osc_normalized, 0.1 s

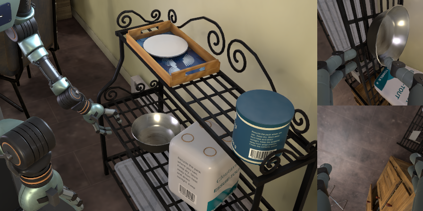R 656 -238 1050, 0 0 -100, 0 100 0, 126, tips 0 -75 146, 12 74 147, -12 74 147. L 223 397 657, 41 53 -74, 47 56 68, 46, tips 0 32 145, 12 -31 147, -12 -31 146. Camera 1145 -512 1771, -47 63 -62, 80 61 0

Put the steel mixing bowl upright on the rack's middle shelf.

done
